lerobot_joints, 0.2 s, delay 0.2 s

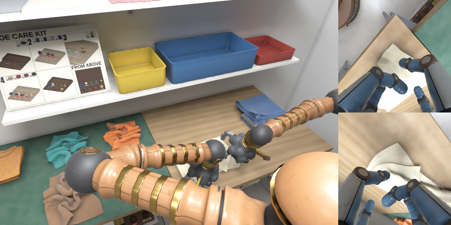R joints 32 73 -108 127 40 -91 9, 563 -22 82, 43 0 -90, 0 100 0, 35, tips 0 -27 179, -21 0 142, 0 27 179, -90 0 179. L joints 53 87 -119 137 50 -73 3, 503 185 67, 26 0 -97, 0 100 0, 35, tips 0 27 179, -21 0 142, 0 -27 179, -85 0 179. Torso joints 343. Base. Camera 19 506 920, 72 -27 -64, -35 -94 1
{"right_j1.pos": 32.3, "right_j2.pos": 72.9, "right_j3.pos": -107.6, "right_j4.pos": 127.4, "right_j5.pos": 40.4, "right_j6.pos": -91.1, "right_j7.pos": 9.0, "right_grip.pos": 18, "right_thumb_x.pos": 0.0, "right_thumb_y.pos": -27.4, "right_thumb_z.pos": 178.8, "right_index_x.pos": -20.8, "right_index_y.pos": 0.1, "right_index_z.pos": 141.6, "right_middle_x.pos": -0.4, "right_middle_y.pos": 27.1, "right_middle_z.pos": 178.6, "right_ring_x.pos": -89.5, "right_ring_y.pos": 0.2, "right_ring_z.pos": 179.0, "left_j1.pos": 52.9, "left_j2.pos": 87.4, "left_j3.pos": -119.1, "left_j4.pos": 137.1, "left_j5.pos": 50.0, "left_j6.pos": -72.8, "left_j7.pos": 3.3, "left_grip.pos": 18, "left_thumb_x.pos": 0.0, "left_thumb_y.pos": 27.2, "left_thumb_z.pos": 178.8, "left_index_x.pos": -20.8, "left_index_y.pos": 0.0, "left_index_z.pos": 141.9, "left_middle_x.pos": 0.1, "left_middle_y.pos": -27.2, "left_middle_z.pos": 178.7, "left_ring_x.pos": -84.6, "left_ring_y.pos": 0.1, "left_ring_z.pos": 178.9, "t1.pos": 343.0, "forward.pos": 0.0, "left.pos": 0.0, "turn_left.pos": 0.0}

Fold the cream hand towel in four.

{"right_j1.pos": 27.6, "right_j2.pos": 70.3, "right_j3.pos": -110.5, "right_j4.pos": 123.9, "right_j5.pos": 34.8, "right_j6.pos": -91.0, "right_j7.pos": 12.4, "right_grip.pos": 18, "right_thumb_x.pos": 0.0, "right_thumb_y.pos": -27.5, "right_thumb_z.pos": 179.6, "right_index_x.pos": -20.3, "right_index_y.pos": 0.0, "right_index_z.pos": 142.3, "right_middle_x.pos": -0.4, "right_middle_y.pos": 27.3, "right_middle_z.pos": 178.6, "right_ring_x.pos": -89.7, "right_ring_y.pos": 0.2, "right_ring_z.pos": 179.2, "left_j1.pos": 53.2, "left_j2.pos": 84.6, "left_j3.pos": -123.0, "left_j4.pos": 137.9, "left_j5.pos": 41.9, "left_j6.pos": -74.0, "left_j7.pos": 6.1, "left_grip.pos": 18, "left_thumb_x.pos": 0.0, "left_thumb_y.pos": 26.9, "left_thumb_z.pos": 178.7, "left_index_x.pos": -20.3, "left_index_y.pos": 0.0, "left_index_z.pos": 142.6, "left_middle_x.pos": 0.1, "left_middle_y.pos": -27.3, "left_middle_z.pos": 178.4, "left_ring_x.pos": -85.2, "left_ring_y.pos": 0.1, "left_ring_z.pos": 178.9, "t1.pos": 343.5, "forward.pos": 0.0, "left.pos": 0.0, "turn_left.pos": 0.0}
